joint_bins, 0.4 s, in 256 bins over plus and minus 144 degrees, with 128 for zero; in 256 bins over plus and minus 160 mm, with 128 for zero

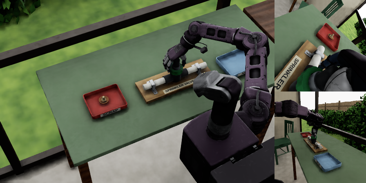R joints 96 46 -113 73 135 -58 -72, 545 -194 96, 0 -1 -100, 15 99 -1, 56, tips 11 4 105, 18 73 106, 3 72 105, -11 69 102, -23 70 92. Torso joints 666. Base. Camera -408 508 1388, 55 -30 -78, -49 -87 -2

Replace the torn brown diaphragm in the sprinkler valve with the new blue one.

144 127 105 144 112 155 174 117 131 159 119 127 111 126 128 118 127 128 127 128 128 127 128 127 128 128 128
